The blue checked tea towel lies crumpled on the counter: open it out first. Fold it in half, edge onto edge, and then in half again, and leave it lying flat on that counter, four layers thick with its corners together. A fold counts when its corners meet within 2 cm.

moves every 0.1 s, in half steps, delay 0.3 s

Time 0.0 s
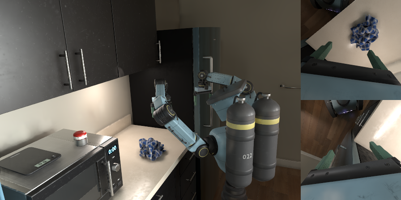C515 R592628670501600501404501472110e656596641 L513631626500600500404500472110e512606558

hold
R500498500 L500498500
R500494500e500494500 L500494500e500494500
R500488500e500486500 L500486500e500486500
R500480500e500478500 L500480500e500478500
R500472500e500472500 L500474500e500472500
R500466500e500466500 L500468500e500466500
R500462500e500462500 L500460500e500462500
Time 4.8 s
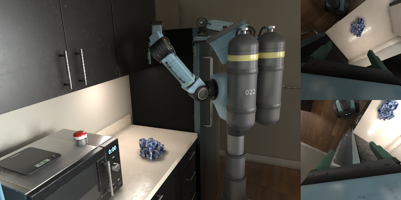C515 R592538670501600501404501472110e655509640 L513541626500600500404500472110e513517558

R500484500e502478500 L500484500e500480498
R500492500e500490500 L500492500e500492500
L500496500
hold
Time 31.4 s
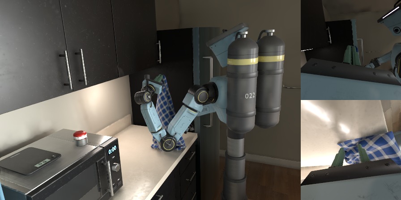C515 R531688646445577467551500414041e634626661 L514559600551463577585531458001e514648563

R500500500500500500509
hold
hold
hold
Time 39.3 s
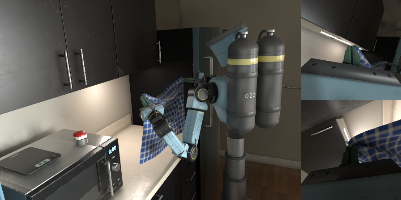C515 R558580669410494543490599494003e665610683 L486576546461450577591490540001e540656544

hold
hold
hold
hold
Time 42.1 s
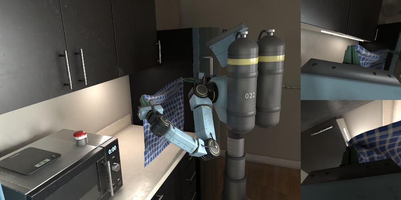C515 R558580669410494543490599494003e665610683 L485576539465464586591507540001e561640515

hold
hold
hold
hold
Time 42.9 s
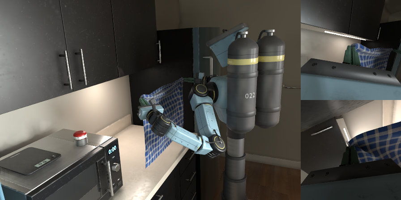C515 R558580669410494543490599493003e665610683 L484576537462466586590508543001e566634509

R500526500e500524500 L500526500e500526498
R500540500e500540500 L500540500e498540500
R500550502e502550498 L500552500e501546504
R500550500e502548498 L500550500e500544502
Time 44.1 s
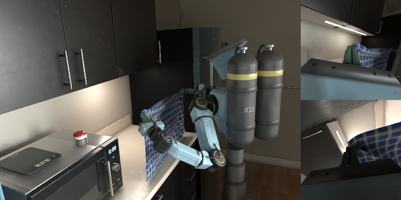C515 R558601669410494543490599494003e665630683 L484597537462466586590508543001e566653510

hold
hold
hold
hold
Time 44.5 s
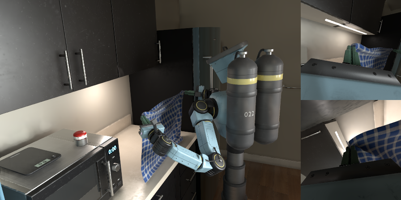C515 R558603669410494543490599494003e665634683 L484599537462466586590508543001e566657509

hold
hold
hold
hold
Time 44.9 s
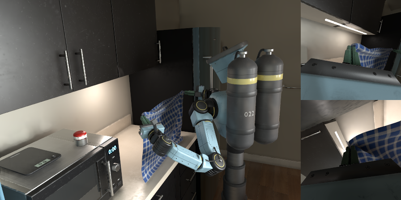C515 R558603669410494543490599494003e665634683 L484599537462466586590508543001e566657509

hold
hold
hold
hold
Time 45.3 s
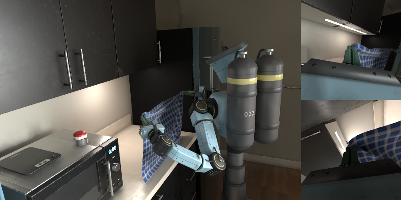C515 R558603669410494543490599493003e665634683 L484599537462466586590508543001e566657509

hold
hold
R506482499510502508500 L507482496494494509500
R513462495518504519500 L517464492487486517500
R526452488519504525500 L530452486486482521500
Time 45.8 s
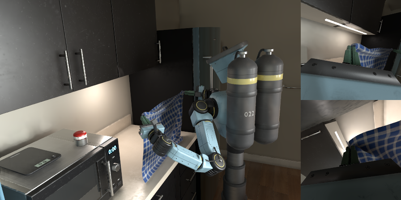C515 R558603669410494543490599493003e665634683 L484599537462466586590508543001e566657509

R535452482521502524500 L541452479490482522500
R544464478521502522500 L550462473490480522500
R550478475519502521500 L555478470490478521500
R550500473515502515500 L555500470489478517500
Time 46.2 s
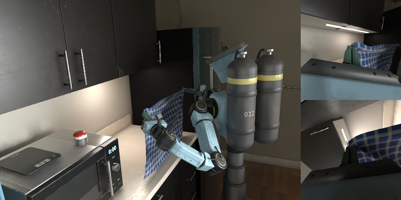C515 R560597667412480544479598504003e666636683 L488593535458468585585520549001e567655508

R544520476512502508500 L550520473486478513500
R533544483509504502500 L536544478486478509500
R522560489505504497500e535536482 L524560487485480505500
R505564497502504491500 L507566496480480502500
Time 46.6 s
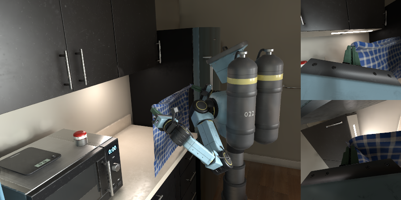C515 R569592663416463541467593516003e671642681 L498588530451468581574534558001e576656510

R491560506502506489500 L491560504475480499500
R471550516504508489500 L469550517471482500500
R452536526506508489500 L449538527470484502500
R434530534508510488500 L432530537470486504500
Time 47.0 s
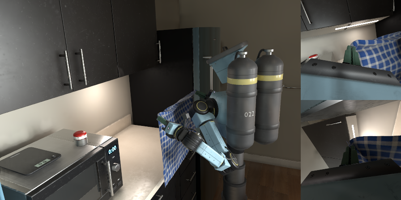C515 R576603659417462541469592522003e679649677 L504600527439475575560547565001e585662517

R423526543510512488500 L423526541470486504500
R419530544510512488500e444482504 L417532544470486504500
R421538543509512484500e446480503 L417542544471484506500
R425548542508512482500 L421552543470484504500
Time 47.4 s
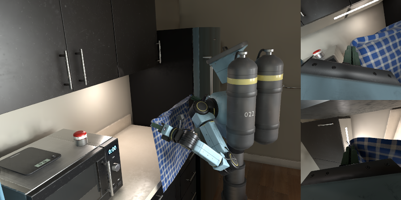C515 R566612664417467545478593528003e674651676 L495609532430489571551561560001e584663517

R431556539508512480500 L425560540470486502500
R434562536510512478500 L429566540470486502500
R436566536510512478500 L433572539470486504500
R440566535508508478500 L435574538468486505500
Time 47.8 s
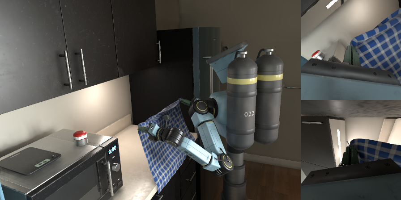C515 R549620674418473550491593536003e662648676 L477617542423501564543575550001e577663516

R442566533507502476500 L435578538468488503500
R443564530507500476500e462480496 L436578538477492497500
R445566530505498476500 L438582536483496489500
R447564530505496476500 L440584535488498484500
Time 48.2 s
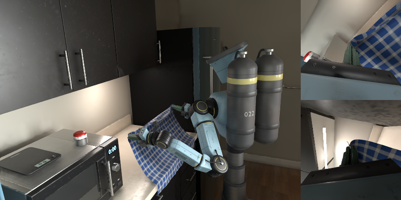C515 R535634681418482554508590542003e651648673 L462632550417513554536586535001e570665517

R450560527506496478500 L442584535492500483500
R454554526506496478500 L444582534492500483500e446514524
R458550523506496478500 L444582534490500482500e444510524
R461542520508494480500 L448580534488502480500e443504520
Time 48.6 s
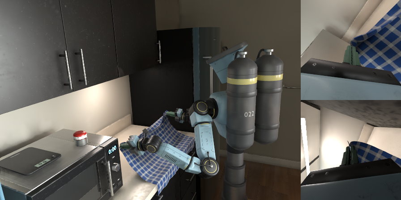C515 R523648688415494552523585547003e643644671 L448649558416525549540588525001e560669520

R467536517508492482500 L452578533488502480500
R475526516508492482500 L459570527488502482500
R480520512509492484500 L466556522486502484500
R485512507510492488500 L477538515485504487500
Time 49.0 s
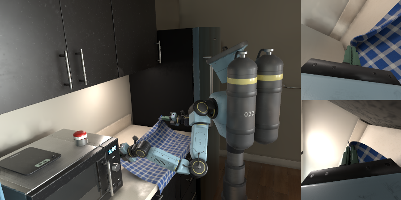C515 R513659693413504549534578553003e634641667 L435667566421539547552583519002e548671524

R491510504507494492500 L486524511486504491500
R496504503503498495500
L500504500498502498500
hold
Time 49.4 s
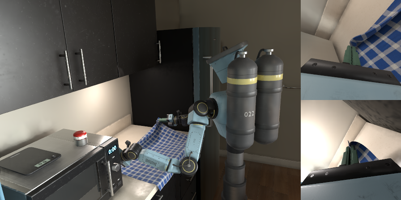C515 R509664696411511544539570560003e629638665 L428680571427552544562578510002e537669527

R500500500
hold
hold
hold
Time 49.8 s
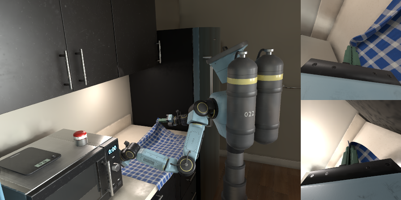C515 R508664696411513544540568561003e629637665 L427681571429555543564577506002e536668526

hold
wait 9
R496492503504496499500 L494506501495500497500
R493484504505494497500 L491512504493502495500
R491478506504494497500 L489514506491504494500
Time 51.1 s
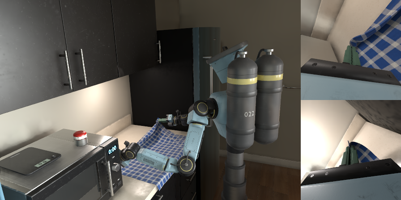C515 R508664696411512544540568561003e629638665 L427681571429555544564577506002e536668526

R491478504504496499500 L489516504491504494500
R493482504 L493510504493502495500
R496490501500500500527 L495506503495500497528
R498496502500500500500
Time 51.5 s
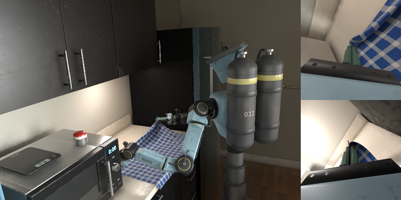C515 R507662696410513541538566564003e628635666 L425683572431559542566575502002e533667527

hold
R500500498
hold
hold
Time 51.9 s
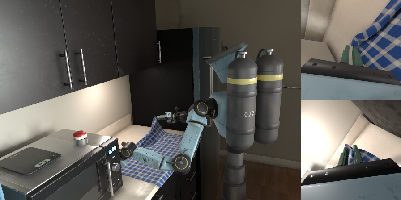C515 R506659697409512540538566565024e627633666 L424685573433562540568574498018e530666527

hold
hold
hold
hold
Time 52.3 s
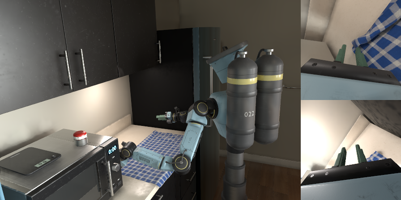C515 R506659697409512540538566565030e627634666 L424685573433563540568574498030e530666527

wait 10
R514510489495502505500 L508494507497502496500
R532518477490502510503 L517484511494502493503
R551518461487502515500 L520464506492500491500
R563512448486502519503e565550519 L521452502490500492500
R573506438487502523500e575552515 L530458516489502488500
